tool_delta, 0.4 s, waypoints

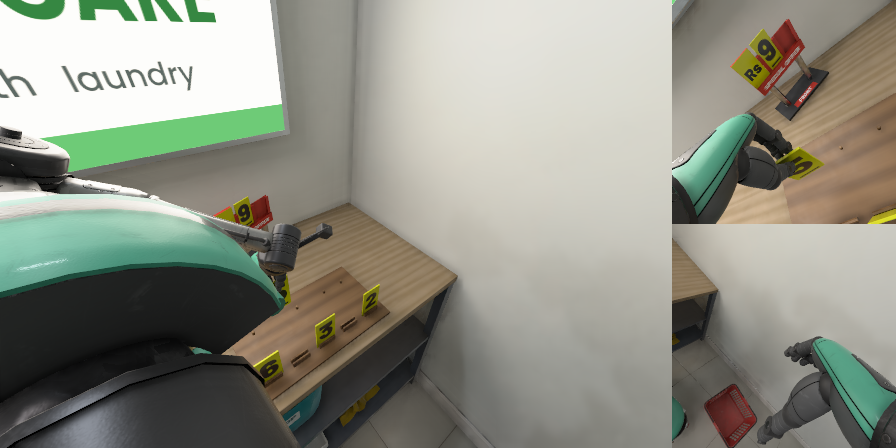R 379 106 -138, 0 100 0, 62 0 79, 96, tips 15 -12 123, 21 106 124, 4 106 125, -13 107 122, -28 104 102. L -143 479 415, 0 100 0, 64 0 -77, 0, tips 15 -38 124, 24 -53 126, 6 -53 125, -9 -40 58, -21 -40 52. Base. Head 48 36. Camera 686, 0 59 81, 100 0 0

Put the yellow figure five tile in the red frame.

R500500500t500500500 L552381391503500484500t502488497i498505498m500506497r500500500l500500500 B500500500 E499499
